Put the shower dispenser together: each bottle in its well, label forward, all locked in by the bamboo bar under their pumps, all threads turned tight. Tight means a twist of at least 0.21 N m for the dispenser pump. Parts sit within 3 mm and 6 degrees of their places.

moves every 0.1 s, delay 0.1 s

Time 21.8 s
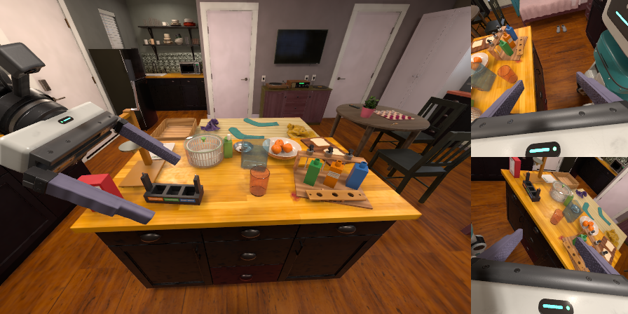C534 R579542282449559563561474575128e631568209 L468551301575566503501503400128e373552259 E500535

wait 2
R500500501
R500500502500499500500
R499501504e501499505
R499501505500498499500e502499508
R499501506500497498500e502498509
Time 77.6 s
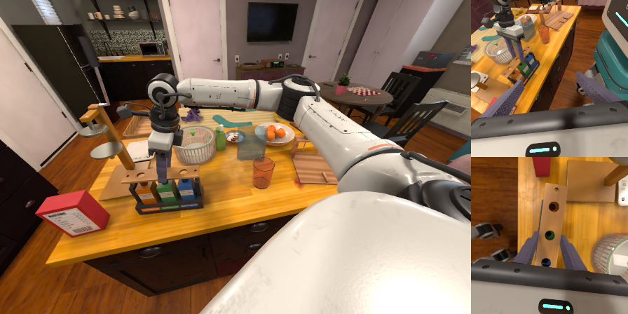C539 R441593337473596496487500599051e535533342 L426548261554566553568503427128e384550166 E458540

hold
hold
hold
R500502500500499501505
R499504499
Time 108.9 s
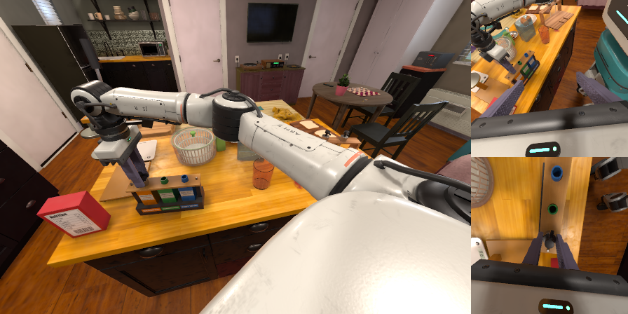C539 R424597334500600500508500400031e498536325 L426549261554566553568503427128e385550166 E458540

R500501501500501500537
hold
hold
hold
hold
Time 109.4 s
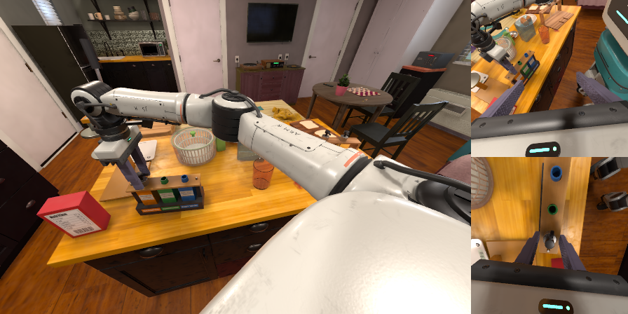C539 R424597334500600500507500400067e498536325 L426550261554566553568503427128e385550166 E458540

hold
R500499500500499500500
R500500500500492500500
R500500499500483500500
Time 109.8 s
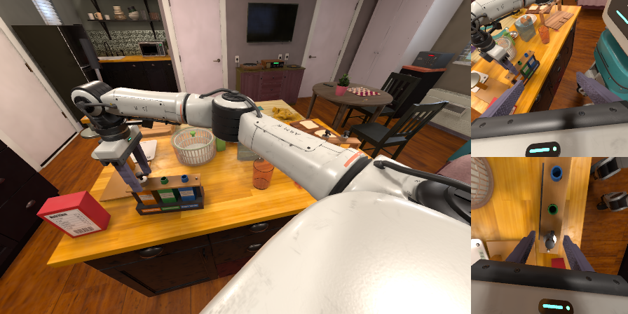C539 R424597335500600500512500401068e498536325 L426549261554566553568503427128e385550166 E458540

R500500499500473500500
R500500500500464500500
R500500500500457500500
R500500500500453500500
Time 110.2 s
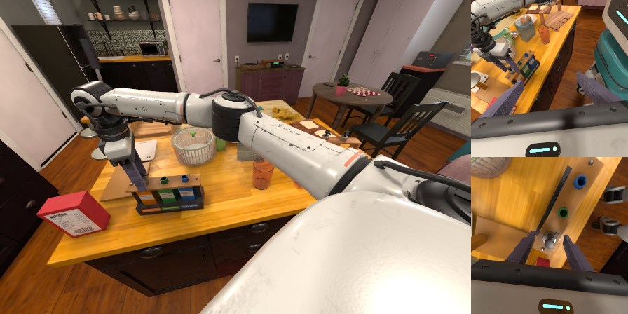C539 R424597334500600500559500419068e498536325 L426549261554566553568503427128e385550166 E458540

R500500500500452500500
R500500500500452500500
R500500500500451500500
R500500500500451500500
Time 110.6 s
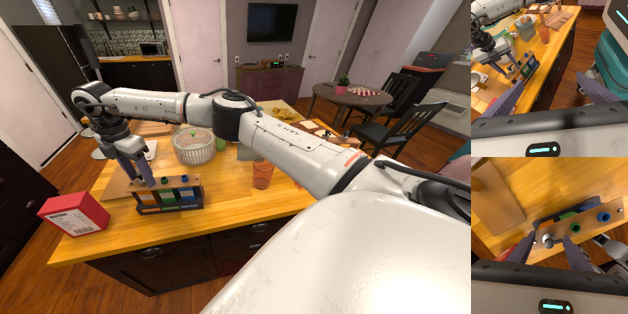C539 R424597334500600500598500479068e498536325 L426549261554566553568503427128e385550166 E458540

R500500500500451500500
R500500500500451500500
R500500500500451500500
R499500500499451500500
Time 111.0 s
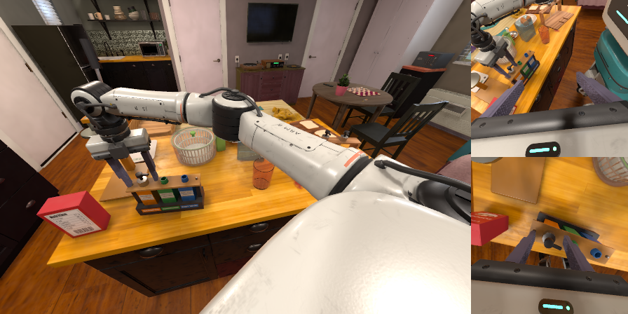C539 R424597334500600501587499550068e498535325 L426549261554566553568503427128e385550166 E458540

R499500500499451500500
R500500500500451500500
R500500500500451501500
R500500500500452501500
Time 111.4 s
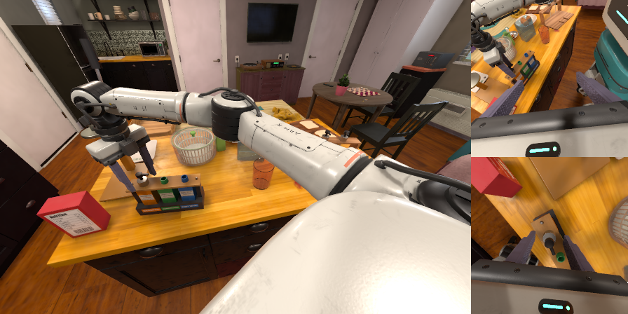C539 R424597334500600500531500595068e498535325 L426549261554566553568503427128e385550166 E458540

R500500500500455500500
R500500500500460500500
R500500500500469500500
R500500500500478500500
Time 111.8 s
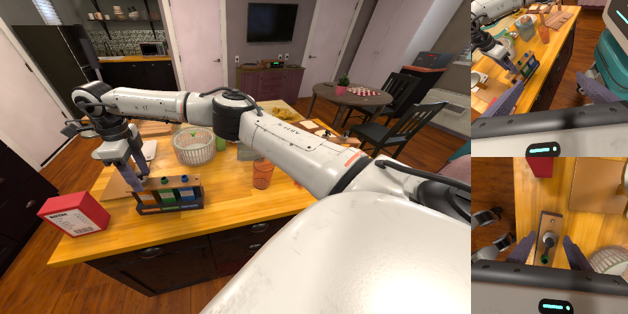C539 R424597334500600500473500596068e498535325 L426550261554566553568503427128e385550166 E458540

R500500500500488500500
hold
hold
R500500500500500500460
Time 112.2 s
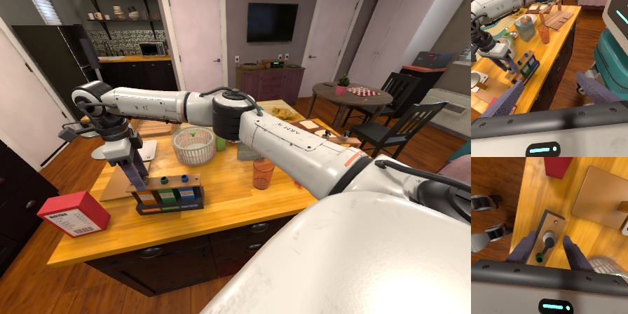C539 R424597334500600500462500593068e498535325 L426549261554566553568503427128e385550166 E458540

R500500500500500500460
R500500500500501500460
R500500500500501500469
hold
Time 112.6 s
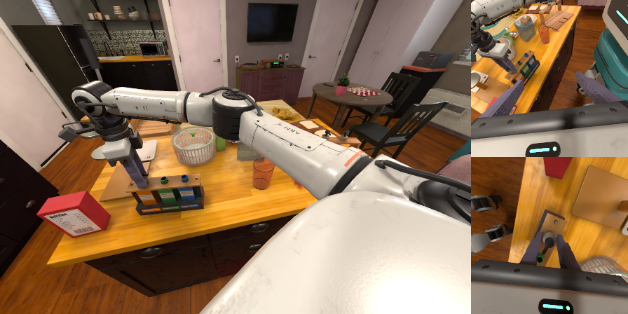C539 R424597334500600500463500593031e498535325 L426549261554566553568503427128e385550166 E458540

hold
R500500500500501500500
R499500500500507500500
R499500499500516500500
R499500499500528500500
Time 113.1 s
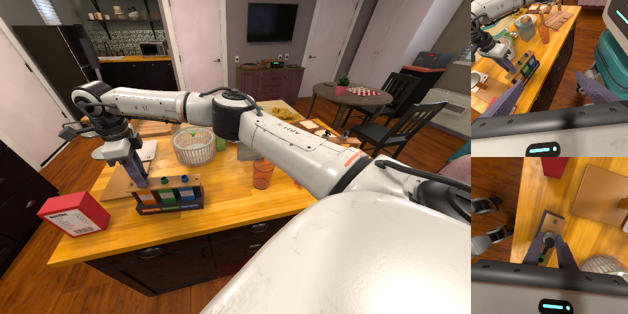C539 R424597334500600500472500596031e498535325 L426549261554566553568503427128e385550166 E458540

R499501500500536500500
R500501500500539500500
R501501499500539500500
R501501499500532500500
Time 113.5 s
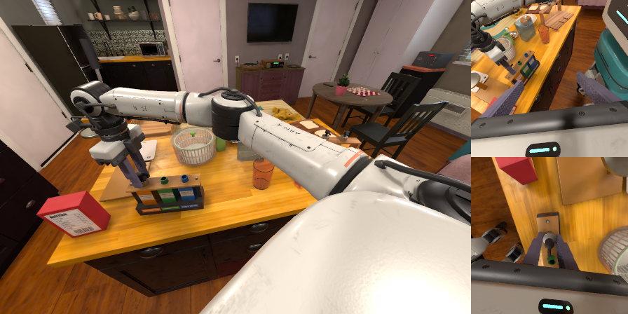C539 R423597334500600501525500597031e498535325 L426550261554566553568503427128e385550166 E458540

R500501499499523500500
R500501499499513500500
hold
hold
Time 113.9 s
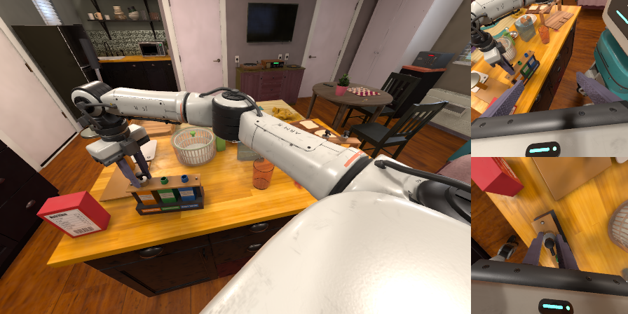C539 R424597334500600500545500589031e498535325 L426550261554566553568503427128e385550166 E458540

R499501500500501499492
hold
hold
R500501500
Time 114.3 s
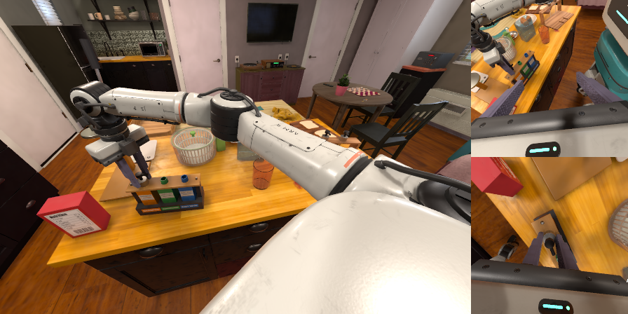C539 R423597334500600500545500589030e497535324 L426550261554566553568503427128e385550166 E458540

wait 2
R500501500500502500500
R500501500500512500500
R500501500500521500500
R500501500500517500500
